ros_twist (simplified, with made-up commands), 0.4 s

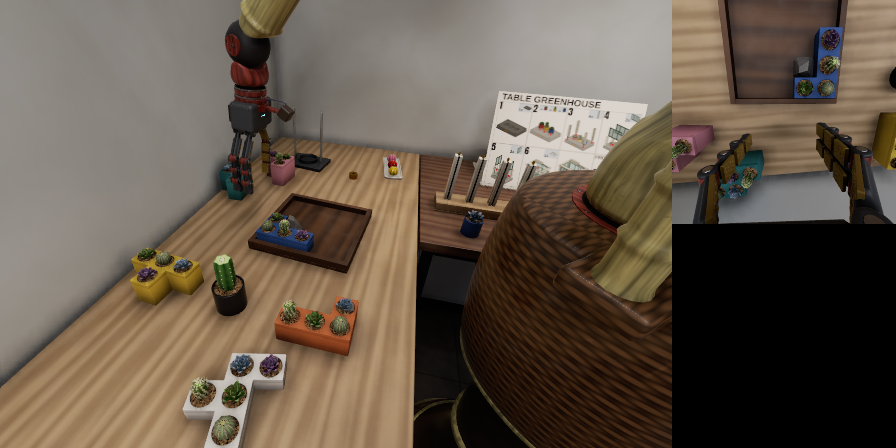R 589 420 122, 4 5 -100, -76 65 0, 100. Base. Camera -101 534 464, 74 -36 -57, -41 -91 4

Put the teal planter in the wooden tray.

twist: {linear: {x: 0.256, y: 0.045, z: 0.005}, angular: {x: 0.14, y: -0.11, z: 0.11}}
gripper: {position: 0.100}
cmd_vel: {linear: {x: 0.000, y: 0.000}, angular: {z: 0.000}}
